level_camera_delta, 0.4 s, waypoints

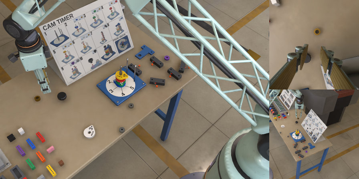R -342 964 726, 2 100 0, -31 1 95, 40. Camera 1860, 4 80 59, 100 -5 0

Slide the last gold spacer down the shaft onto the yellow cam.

R449524489501498503500
